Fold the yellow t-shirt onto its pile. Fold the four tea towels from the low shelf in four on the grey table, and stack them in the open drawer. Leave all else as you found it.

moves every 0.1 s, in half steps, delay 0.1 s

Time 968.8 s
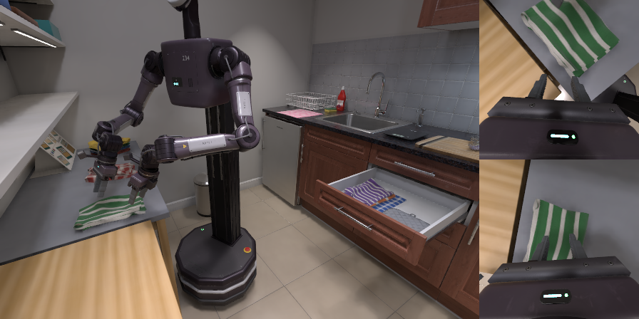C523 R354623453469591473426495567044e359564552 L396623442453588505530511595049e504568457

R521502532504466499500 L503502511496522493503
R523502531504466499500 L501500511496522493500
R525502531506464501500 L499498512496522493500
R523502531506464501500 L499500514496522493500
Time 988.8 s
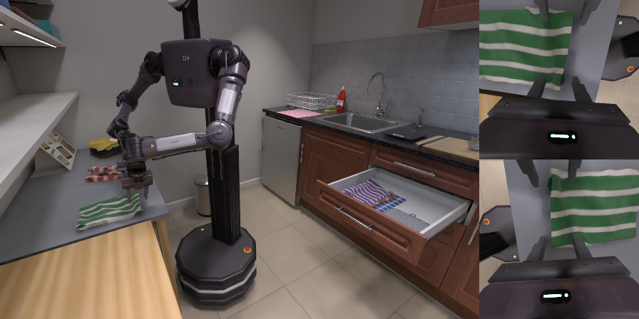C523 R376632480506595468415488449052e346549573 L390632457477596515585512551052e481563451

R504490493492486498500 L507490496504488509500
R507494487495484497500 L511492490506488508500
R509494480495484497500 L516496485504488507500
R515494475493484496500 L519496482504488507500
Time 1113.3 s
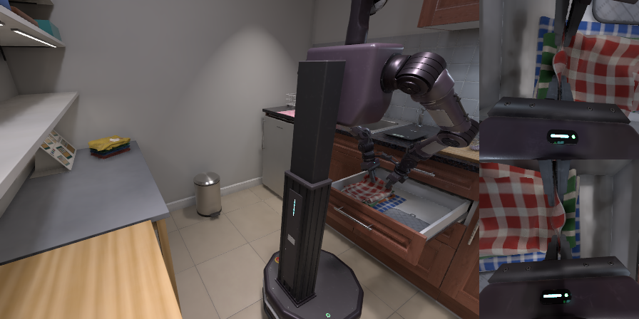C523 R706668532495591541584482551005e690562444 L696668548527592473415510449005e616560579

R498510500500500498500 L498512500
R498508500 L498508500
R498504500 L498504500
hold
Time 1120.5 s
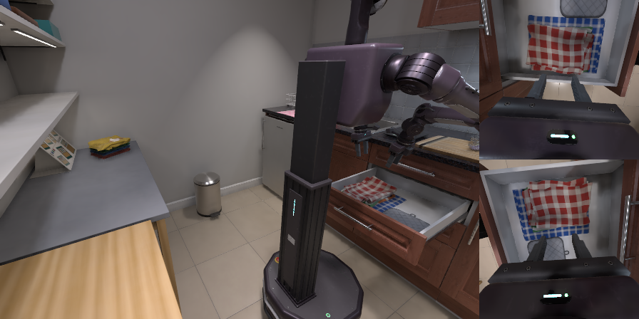C523 R690625513495597524589493546051e700547425 L671625551516597482411506454051e599541601

R495448453496500499500e513458472 L464450513503500503500
R493450453496500499529e519440474 L464450513503500505521
R493450453496500501500e517436473 L464450513
R494450451496500501512e513438472 L464450512503500503512e483462512
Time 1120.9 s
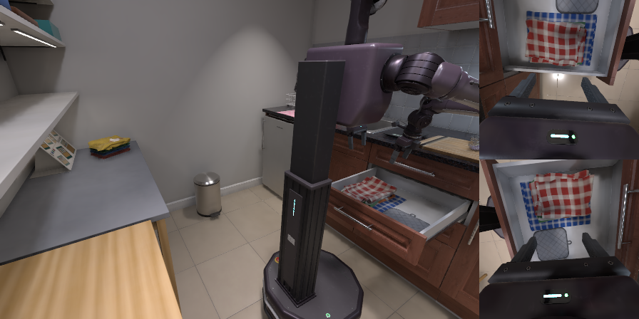C523 R689614503495598521589494546093e703538418 L663613554514598484411505454092e593535604

R494450451496500501500e509436471 L464450512503500503500e484450513
R493452453496500501506e505440472 L464452512501500504505e485448511
R495462464496500501500e499458479 L471462509501500504500e489458510
R496474474e499472487 L480474507e495468503
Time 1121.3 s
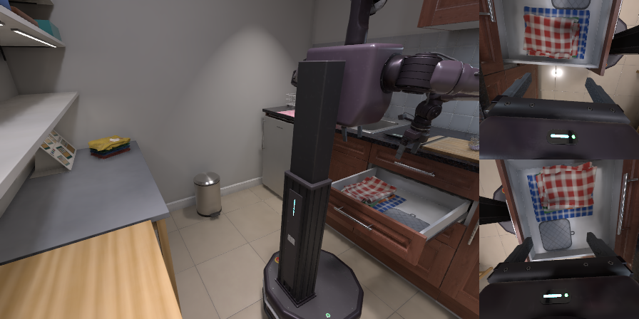C523 R688603493495598518589496546110e705524410 L656603557512598485411504454110e588525607

R499486487 L491486504
hold
R498500500
hold
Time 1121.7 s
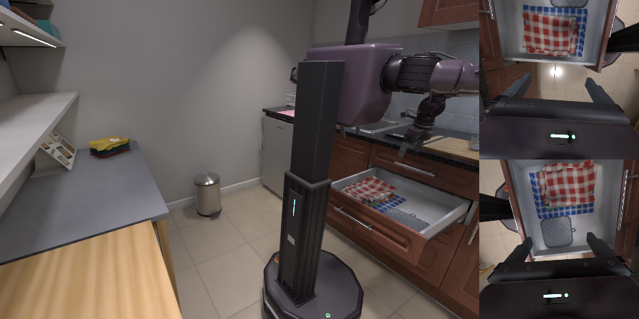C523 R688601491495598517589497546110e704520408 L654600558511598486411503454110e586521608

hold
hold
hold
R498498500
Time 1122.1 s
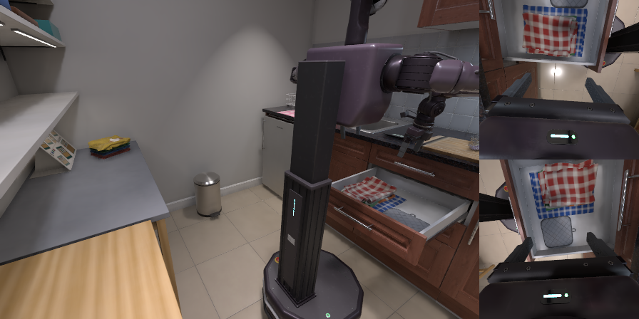C523 R688601491495598517589497546110e704520408 L654600558511598486411503454110e586521608

hold
hold
R498500500
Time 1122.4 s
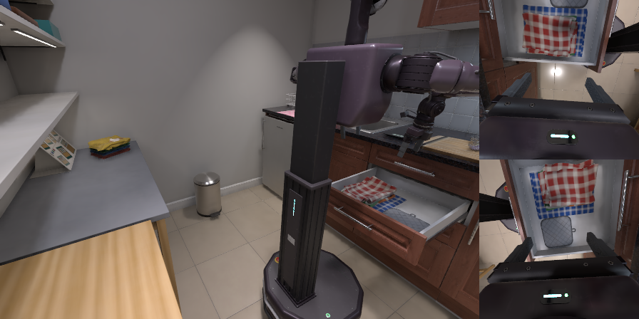C523 R688601491495598517589497546110e704520408 L654601558511598486411503454110e586521608

done
